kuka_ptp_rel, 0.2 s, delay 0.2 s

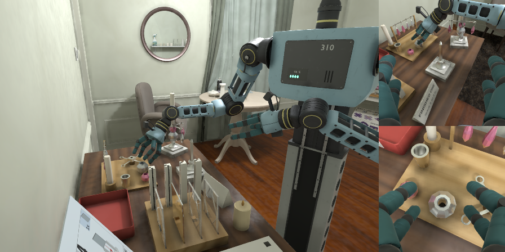R joints -17 25 30 94 52 -50 57, 449 -506 868, 71 0 -71, 0 -100 0, 61, tips 19 -39 131, 19 39 131, -19 39 131, -19 -39 131. L joints 8 23 -51 130 -131 52 -116, 285 -132 1054, 8 -92 -37, -100 -9 0, 112, tips 19 66 131, 19 -66 131, -19 -66 131, -19 66 131. Torso joints 799. Base. Camera 926 262 1306, -66 -68 -32, -71 70 0

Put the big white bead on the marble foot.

R: PTP_REL {A1 1.28, A2 -0.11, A3 -0.85, A4 -2.31, A5 0.21, A6 1.11, A7 -1.16}
L: PTP_REL {A1 -0.06, A2 0.05, A3 0.00, A4 0.09, A5 -0.04, A6 -0.02, A7 0.01}
